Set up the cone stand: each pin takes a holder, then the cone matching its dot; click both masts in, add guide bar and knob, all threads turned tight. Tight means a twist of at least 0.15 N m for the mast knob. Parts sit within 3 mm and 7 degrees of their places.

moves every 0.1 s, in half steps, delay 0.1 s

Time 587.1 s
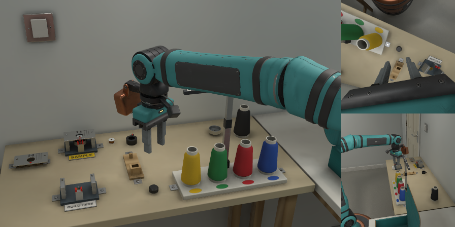C528 R492658475501600500445500416042

R498622496499444502500
R500594497499464502500
R501562498
R501534498
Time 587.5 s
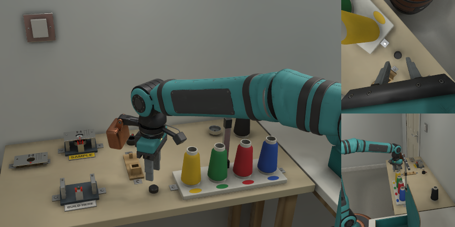C528 R491676475500600500472500404042

hold
R501504498
hold
hold
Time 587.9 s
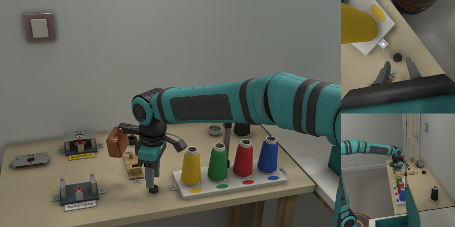C528 R491679475500600500474500403042

hold
R501512498
R503526500
R503540500
R503544500
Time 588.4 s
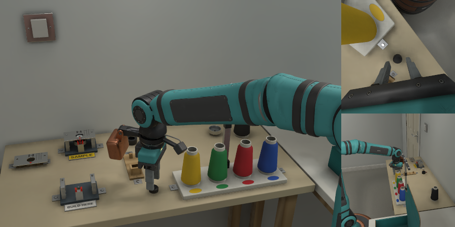C528 R492682475500600500474500403042

R501532498
hold
R501506498
R501500498500500500477
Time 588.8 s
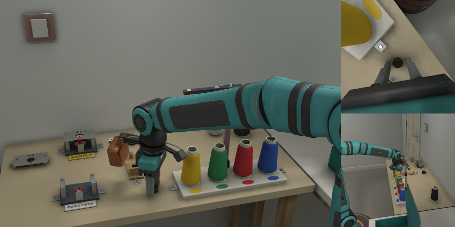C528 R492687475500600500474500403042

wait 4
R501498498500500500492
hold
hold
R503482500500498500500
R503460500500494500500
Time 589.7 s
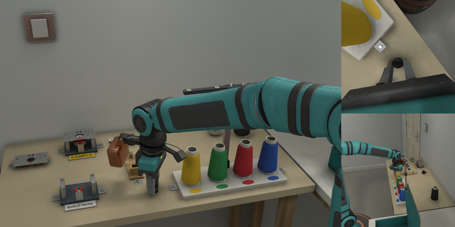C528 R492687475500600500474500403027

R507424498502482501500
R514392495502466501500
R523368493500450500500
R536356490500440500500
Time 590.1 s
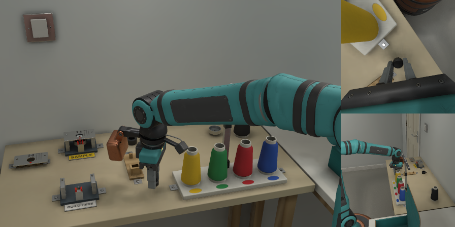C528 R492676474500600500484500401027

R547354488500432500500
R557356489500426500500
R569360490500420500500
R576364493498416499500
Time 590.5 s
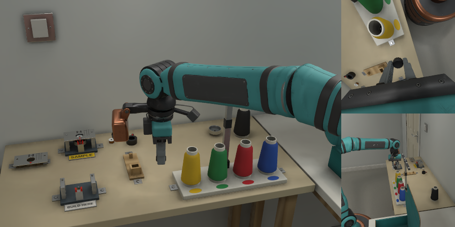C528 R498657473499600500515500401027

R582370498498414499500
R589372506500412497500
R593378514501410498500
R598382523501410498500
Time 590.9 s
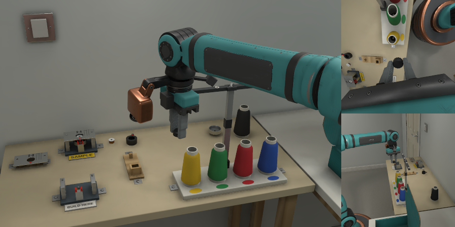C528 R510637473499600500557500418027

R600388535500412500500
R602394549498416499500
R601404563498420499500
R598414579501422498500
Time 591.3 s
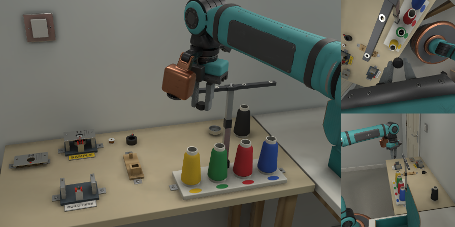C528 R527617478499600500591501458027

R592432597501428498500
R585452606501436498500
R564488598501448498500
R545518576501462498500
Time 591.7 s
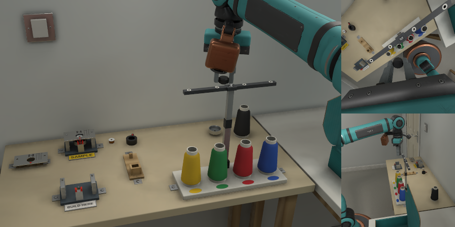C528 R540607492499600499600501495027

R526530545
R511528521
R504518508501496498500
hold
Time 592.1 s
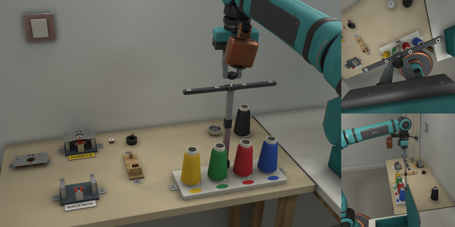C528 R545611500500600500600500507027

hold
hold
hold
R501502498
R501508498
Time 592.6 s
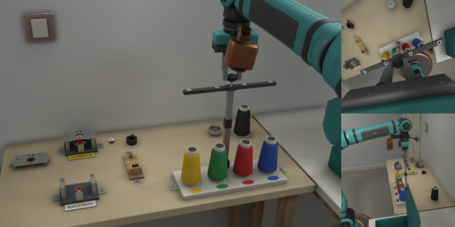C528 R545612500500600500600500508027

R501512498
R500514497
R500512497
R500510497
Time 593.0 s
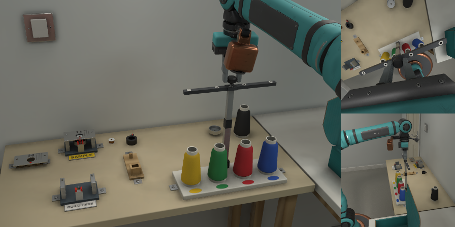C528 R545614500500600500600500508027

R501506498
hold
hold
R500500497500544500500
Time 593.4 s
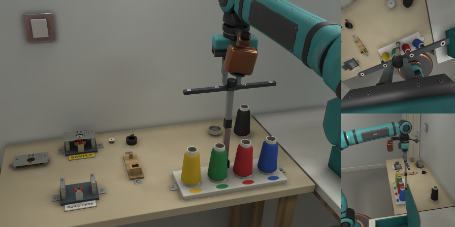C528 R545615500500600500600500508026

R500500497500590500500
R500500497500628500500
R498500499500644500500
R498500499500648500500
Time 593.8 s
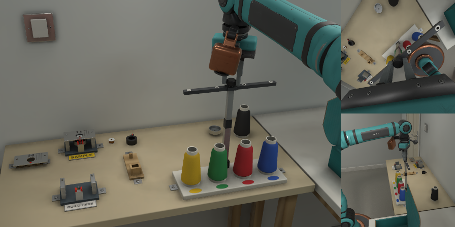C528 R544615500500600500590500457026

R498500499500650500500
R500500497500652500500
R501500498500656500500
R501500498500658500500
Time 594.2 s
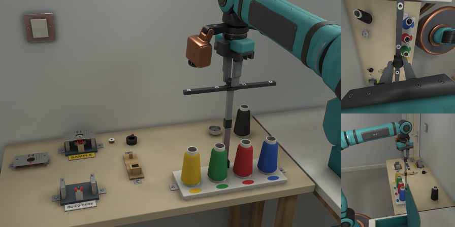C528 R544615500500600500532500405026

R500500500500658500500
R500500500500658500500
R500500500501658498500
R501500498501660498500
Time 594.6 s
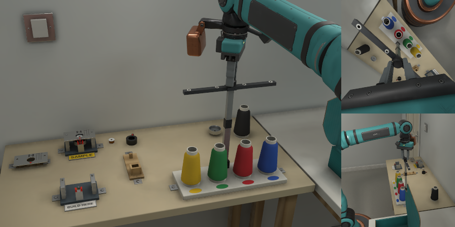C528 R544615501500600500451500413026

R501500498501660498500
R501500498501660498500
R501500498500658500500
R501500498500658500500
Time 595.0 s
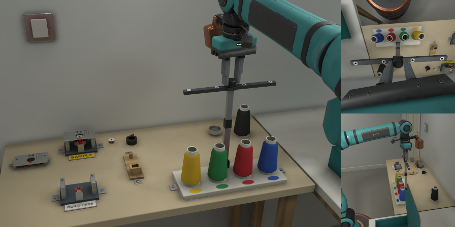C528 R544615501500600500405500468026

R502500497500658500500
R502500497501660498500
R502500497501660498500
R502500497498660499500
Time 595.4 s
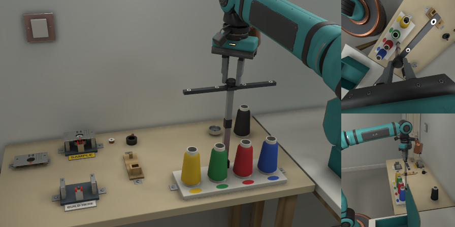C528 R545615501500600500419500558026

R502500497498658499500
R502500497498658499500
R501500496498658499500
R501500496498656499500
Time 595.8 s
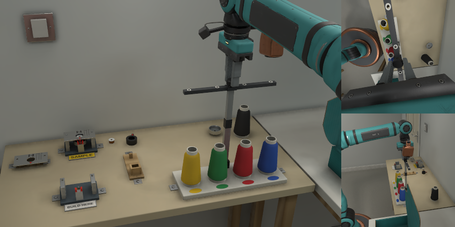C528 R545615501500600500488500599026

R500500497498654499500
R500500497498652499500
R500500497498638499500
R501500496500598500500
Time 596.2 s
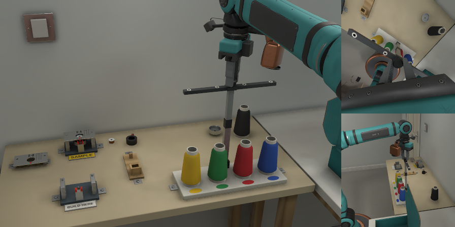C528 R545615500500600500563500577026

hold
R500500497500522500500
hold
hold
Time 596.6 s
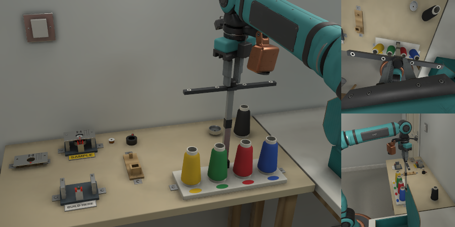C528 R545615500500600500580500560026

hold
R501500498500500500510
hold
hold
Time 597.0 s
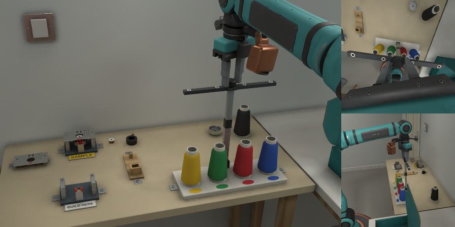C528 R545615500500600500580500560036

hold
R501498496500486500500
R501498498500446500500
R501498498500402500500
R501498498500368500500
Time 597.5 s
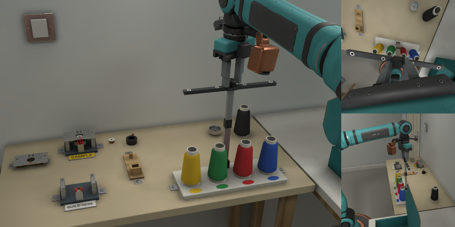C528 R545615500500600500572500570036

R500498500500354500500
R498498499500348500500
R498498499500346500500
R500498497500346500500
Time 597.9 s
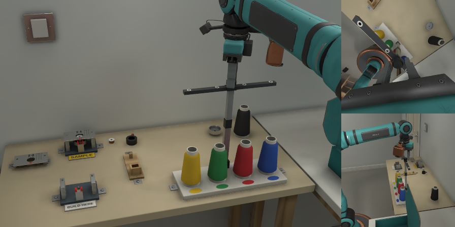C528 R545615501500600500504500600036

R501496498500346500500
R501496498500346500500
R501496498500346500500
R500498497499346502500
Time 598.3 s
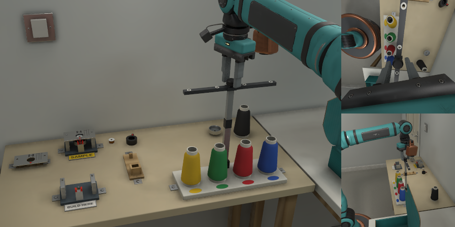C528 R545615501500600500430501571036

R500498497500348503500
R500498497500348503500
R500498497502348501500
R500498497500346500500
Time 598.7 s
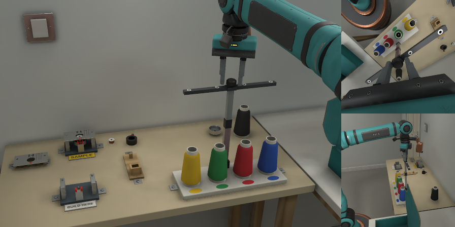C528 R545615501500600500400500498036

R500498497500346500500
R501498498500346500500
R502498497499346502500
R502498497499346502500
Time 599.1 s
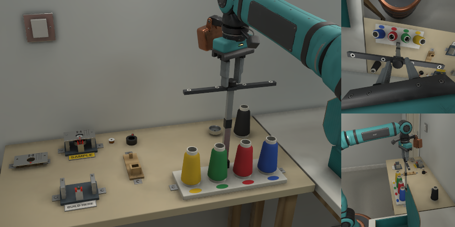C528 R544615501501600500433500425036

R502498497499346502500
R501498498500346500500
R501498498500346500500
R500498497500346500500
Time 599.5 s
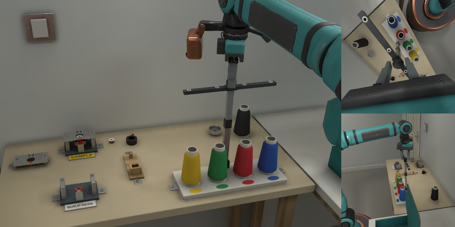C528 R545615500500600500509500400036

R500498497499346502500
R500498497499346502500
R501498498500348500500
R501498498500348500500
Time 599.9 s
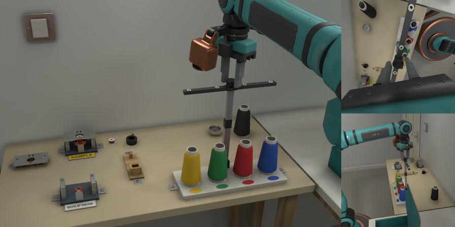C528 R545615500500600500579500439036

R501498498500360500500
R501496498500400500500
hold
hold
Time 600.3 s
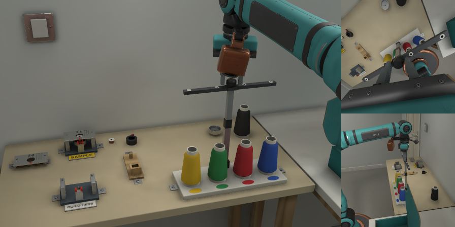C528 R545615500500600500600500503036

R500498497
hold
hold
R501498498500500500479
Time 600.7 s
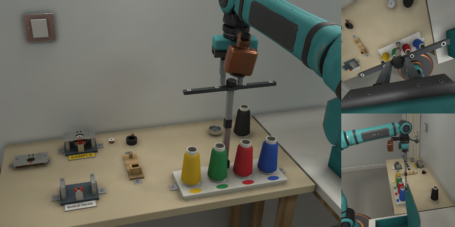C528 R545615500500600500600500508036

hold
hold
hold
R500498497500514500500
R500498497500556500500
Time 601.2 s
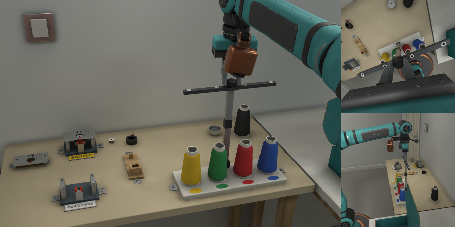C528 R545615501500600500600500508026

R500498497500600500500
R501498498500634500500
R501498498500650500500
R501498498500656500500
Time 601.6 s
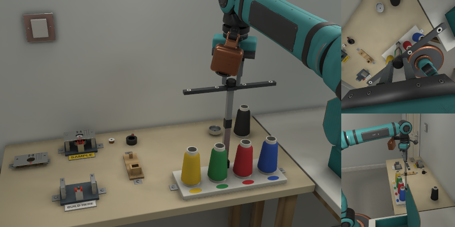C528 R545615500500600500591500459026

R501498498500658500500
R500498497500658500500
R500498497500656500500
R500498497500656500500
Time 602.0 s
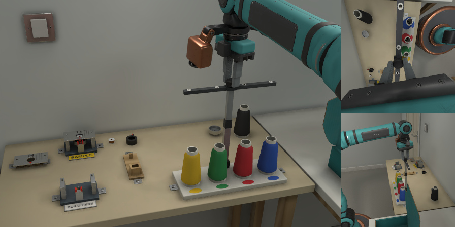C528 R545615501500600500531500405026

R500498497500658500500
R501498498500658500500
R501498498500658500500
R501498498500658500500
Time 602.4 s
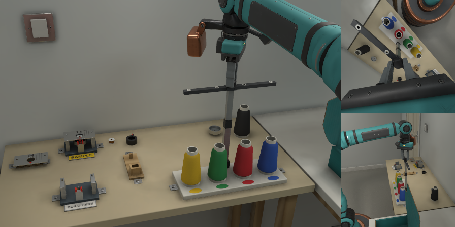C528 R545615501500600500450500413026

R500498497501658498500
R500498497501658498500
R500498497501658498500
R501498498500658500500
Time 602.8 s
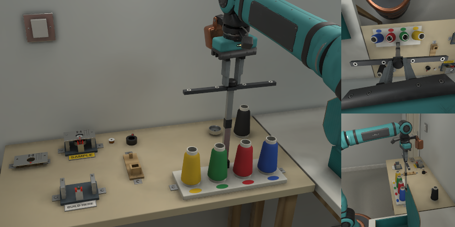C528 R544615501500600500402500479026

R501498498500658500500
R501498498500658500500
R500498497498658499500
R500498497498658499500
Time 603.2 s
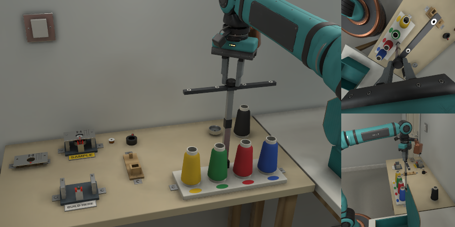C528 R545615501500600500419499559026

R500498497498656499500
R500498497498656499500
R500498497500658500500
R500498497500658500500
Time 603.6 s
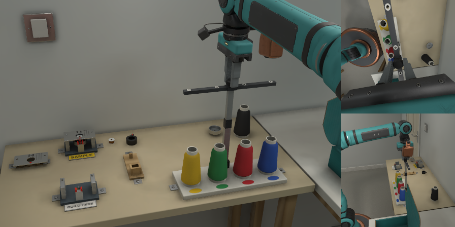C528 R545615501500600500489500599026

R501498498500658500500
R501498498500652500500
R501498498500616500500
R501498498500570500500
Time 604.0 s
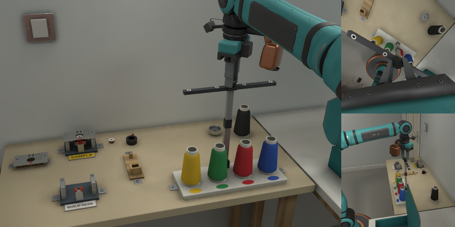C528 R545616500500600500558500581026

hold
hold
hold
hold
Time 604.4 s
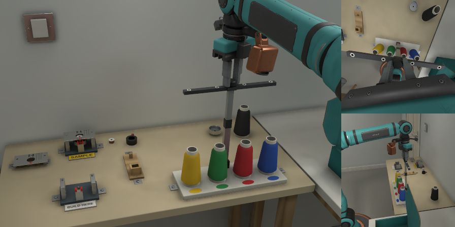C528 R545616501500600500580500560026

R500498497500500500510
hold
R500498497500496500500
R501498498500460500500
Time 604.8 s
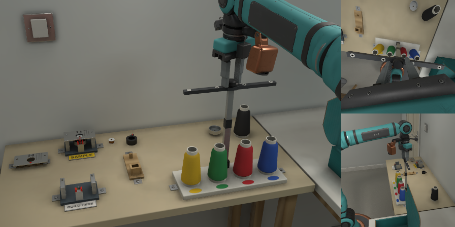C528 R544616501500600500580500560036

R501498498500414500500
R501498498500376500500
R500498497500356500500
R500498497500350500500
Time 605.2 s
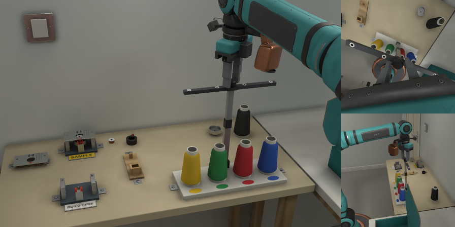C528 R545616501500600500548500588036

R500498497500348500500
R501498498500346500500
R502496497500346500500
R502496497500346500500
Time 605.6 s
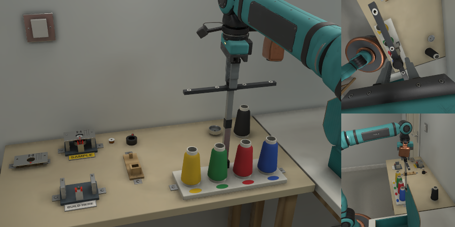C528 R544616501500600500470500595036

R501496496500346500500
R500498497499346502500
R500498497499346502500
R501498498500346503500
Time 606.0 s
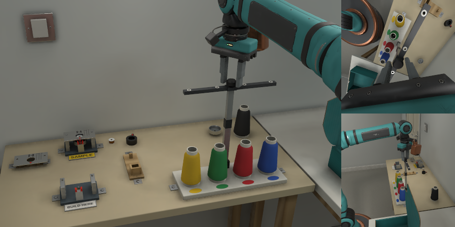C528 R544615500501600500410501543036

R501498498502346501500
R501498498502346501500
R501498498500348500500
R501498498500348500500
